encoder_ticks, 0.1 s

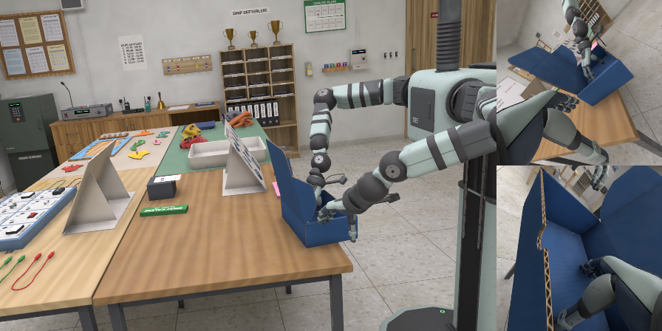R joints 89 33 54 104 15 19 -80, 473 -56 792, 2 3 -100, 66 75 4, 81, tips 12 -12 102, 18 90 104, 3 89 105, -11 90 102. L joints 100 68 58 105 24 -20 -113, 468 227 888, 8 -18 -98, -41 89 -20, 81, tips 13 11 103, 17 -89 104, 3 -90 106, -10 -90 102. Torso joints 742. Base. Camera 747 1166 1355, -6 -96 -27, -99 9 -10
3062,2422,2659,3231,2217,2266,1134,81,12,-12,102,18,90,104,3,89,105,-11,90,102,3184,2826,2711,3244,2316,1815,766,81,13,11,103,17,-89,104,3,-90,106,-10,-90,102,742,0,0,2048

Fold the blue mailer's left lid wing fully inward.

3051,2419,2654,3219,2208,2263,1126,81,14,-9,103,18,90,104,3,89,105,-10,90,102,3185,2825,2711,3242,2317,1813,767,81,13,11,103,18,-90,105,3,-90,106,-10,-90,102,741,0,0,2048
